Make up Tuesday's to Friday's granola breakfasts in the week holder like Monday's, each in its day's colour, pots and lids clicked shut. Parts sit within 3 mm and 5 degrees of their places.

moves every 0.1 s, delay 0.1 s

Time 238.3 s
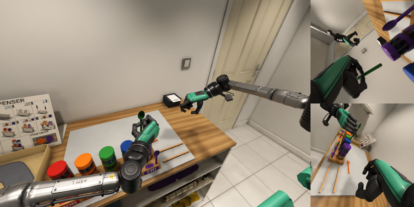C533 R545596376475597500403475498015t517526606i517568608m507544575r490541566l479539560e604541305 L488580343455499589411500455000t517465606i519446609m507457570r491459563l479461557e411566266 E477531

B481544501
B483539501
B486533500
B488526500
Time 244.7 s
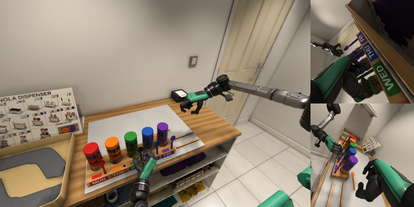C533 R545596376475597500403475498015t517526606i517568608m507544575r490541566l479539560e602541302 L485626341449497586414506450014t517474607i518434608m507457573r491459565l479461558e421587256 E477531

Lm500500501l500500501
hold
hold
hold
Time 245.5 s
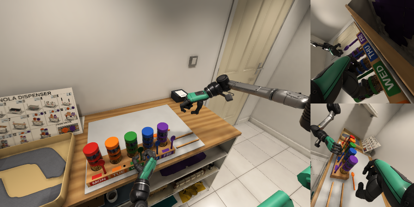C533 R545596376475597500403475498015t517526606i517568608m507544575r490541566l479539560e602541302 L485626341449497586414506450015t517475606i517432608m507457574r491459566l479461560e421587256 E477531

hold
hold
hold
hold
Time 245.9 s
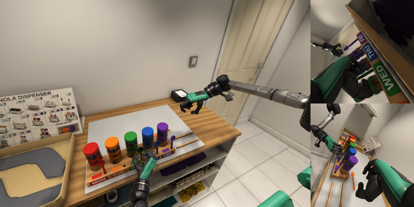C533 R545596376475597500403475498015t517526606i517568608m507544575r490541566l479539560e602541302 L485626341449497586414506450015t517475606i517432608m507457574r491459566l479461560e421587256 E477531

hold
Lt500495500i500505500
hold
Li500505500
Lt500498500i500505500
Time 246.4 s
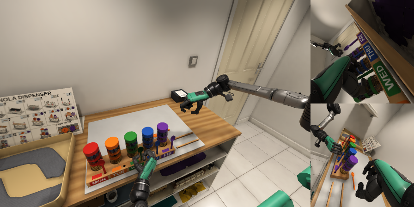C533 R545596376475597500403475498015t517526606i517568608m507544575r490541566l479539560e602541302 L485626341449497586414506450009t517471606i518436608m507457574r491459566l479461560e421587256 E477531

Li501505500
Lt500498500i501505500
Lt500497500i501505500
Lt500496500i500505500
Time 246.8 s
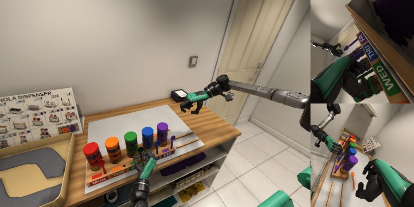C533 R545596376475597500403475498015t517526606i517568608m507544575r490541566l479539560e602541302 L485626341449497586414506450004t517468607i519442608m507457574r491459566l479461560e421587256 E477531

Lt500496500i500505500
Lt500496500i500505500
Lt500501499i500501499
Lt500500499i500501498m500500499r499500499l500500499
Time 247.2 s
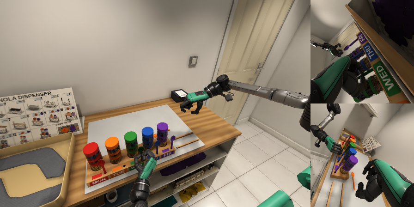C533 R545596376475597500403475498015t517526606i517568608m507544575r490541566l479539560e602541302 L485626341449497586414506450000t517465607i519446609m507457574r491459566l479461560e421587256 E477531

Lm500500498r499500498l500500498
Lt500498499i500502499m500500497
Lr500500498l500500498
hold
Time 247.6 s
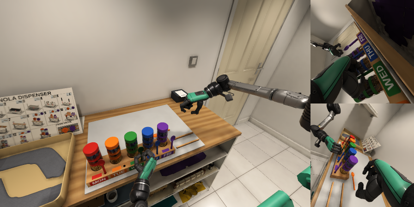C533 R545596376475597500403475498015t517526606i517568608m507544575r490541566l479539560e602541302 L485626341449497586414506450000t517466606i519445608m507457572r490460564l478461558e421587256 E477531

hold
L500500500500499500500
L500500500499497499500
L500499500498496499500
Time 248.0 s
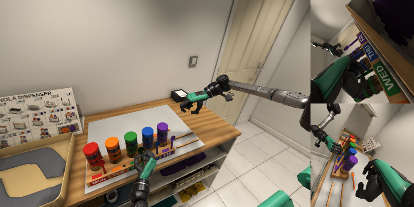C533 R545596376475597500403475498015t517526606i517568608m507544575r490541566l479539560e602541302 L485626341449497586414507449000t517465606i519446608m507457571r490460563l478461557e421588256 E477531

L500499500498496500500
hold
L500500500499499500500
hold
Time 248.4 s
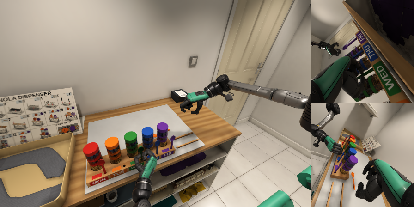C533 R545596376475597500403475498015t517526606i517568608m507544575r490541566l479539560e602541302 L485626341445499583417506445000t517465606i519446608m507457571r490460563l478461557e422588256 E477531

hold
Li501503499m500500499
Li500501499
Lt500501500i500499500m500500501
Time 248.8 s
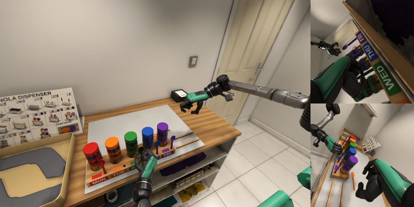C533 R545596376475597500403475498015t517526606i517568608m507544575r490541566l479539560e602541302 L485626341445500583417506445000t517465606i519446608m507457570r490460563l478461557e422588256 E477531

Lm500500501
Lt500502500i500498500
Lt500503500i500497500
Lt500506501i499492500m500500501r500500501l500500501
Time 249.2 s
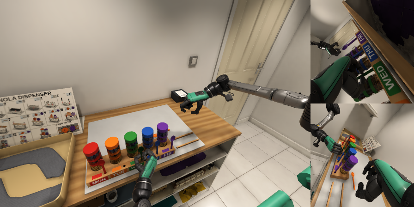C533 R545596376475597500403475498015t517526606i517568608m507544575r490541566l479539560e602541302 L485626341445500583417506445002t517467606i519444608m507457571r490460563l478461557e422588256 E477531

Lt499510502i498488500m500500502r500500502l500500502
Lt500506501
Lt500502499m499500502r500500502
Ll501500501
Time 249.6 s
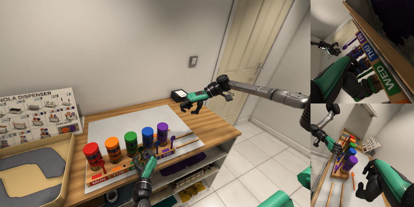C533 R545596376475597500403475498015t517526606i517568608m507544575r490541566l479539560e602541302 L485626341445500583417506445016t517476607i517432608m507457573r490460565l478461559e422588256 E477531

hold
hold
L504497493t500497500i500504499e500499501
L508494487500501499500t500499500i500502499e498499500
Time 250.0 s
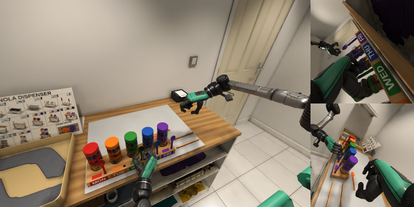C533 R545596376475597500403475498015t517526606i517568608m507544575r490541566l479539560e602541302 L485626341445500583417506445016t517475606i517431608m506457574r490460566l479461559e422588256 E477531

L508486487498505494500t500499500i500502499m500500498r500500498l500500499e488494499
L503478492495508489500t500499500m500499500r500500501l500500501
L500476497494510486500i500502500m500500499r500500499l500500499
L499480498494510485500m500500499r500500499l500500499
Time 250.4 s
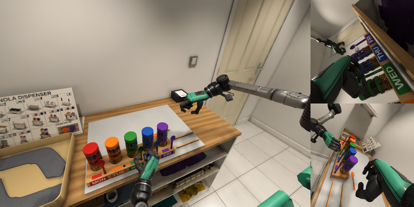C533 R545596376475597500403475498015t517526606i517568608m507544575r490541566l479539560e602541302 L488619336454511588413513453012t517472606i517434607m506456573r490460566l479461559e414584255 E477531

L498483500494506484500i500501500m500500501r500500501l501500500
L498483501494502483500t500499500i500501500m501500500r500500499l501500500
L498484501493498482500m500500502r500500501l500500501
L497484501493496482500i500502500m500499500e494497497
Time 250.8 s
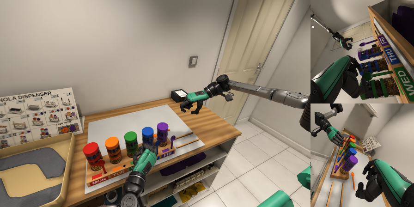C533 R545596376475597500403475498015t517526606i517568608m507544575r490541566l479539560e602541302 L488613336463529588416530455010t517471606i518435608m506457573r490460565l479461559e408582253 E477531

L495485502493495482500i500500501m500500501r500500501e495497498
L494485503493494482500i500499500
L493486503493493483500i500499500m500500501
L492486504493493483500
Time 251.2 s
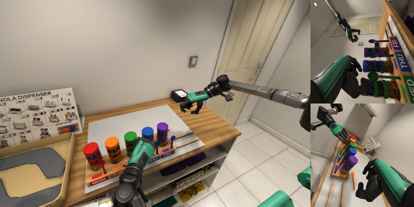C533 R545596376475597500403475498015t517526606i517568608m507544575r490541566l479539560e602541302 L485607337466547581429544445010t517471606i518435608m506457574r490460566l478461559e407581252 E477531

L491487504493492484500
L490488504493491484500
L490488504492491484500
L489489505492491484500
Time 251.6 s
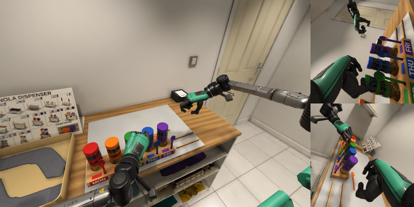C533 R545596376475597500403475498015t517526606i517568608m507544575r490541566l479539560e602541302 L482603339470563571448552432010t517471606i518435608m506456574r490460566l478461559e406582250 E477531

L488490505492490485500e500498502
L488490505492489486500
L489490506491489486500
L489491505491489486500
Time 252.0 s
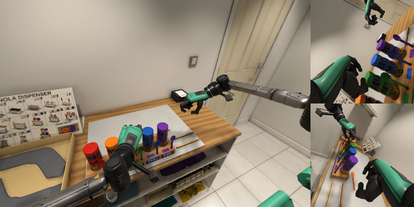C533 R545596376475597500403475498015t517526606i517568608m507544575r490541566l479539560e602541302 L477599340476577559470552420010t517471606i518435608m506456574r490460566l478461559e406581251 E477531

L488492505491488487500
L487492506491487488500
L487492506490487489500
L487492506490487489500
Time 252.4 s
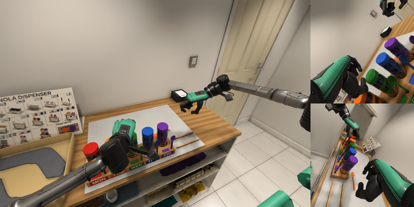C533 R545596376475597500403475498015t517526606i517568608m507544575r490541566l479539560e602541302 L472597342482588544493543410010t517471606i518435608m506456574r490460566l478461559e409582253 E477531

L487492506490487489500
L487493506490486490500
L487493506490486491500e509494511
L487494506489486492500e509493512
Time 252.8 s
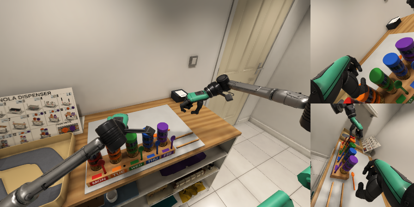C533 R545596376475597500403475498015t517526606i517568608m507544575r490541566l479539560e602541302 L467594344489595527517529406010t517471606i518435608m506456574r490460566l478461559e412581257 E477531

L487494507489486495500e511491515
L488495506488486498500
L487494507487487502500
L487495507486487503500
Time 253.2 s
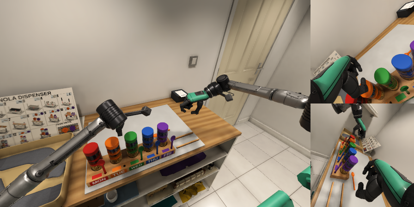C533 R545596376475597500403475498015t517526606i517568608m507544575r490541566l479539560e602541302 L462592346489599509536512407010t517471606i518435608m506456574r490460566l478461559e418577263 E477531

L486496507488489504500e511480518
L486498506490491504500e504478514
L487502505494494503500e500484508
L490505504496496501500
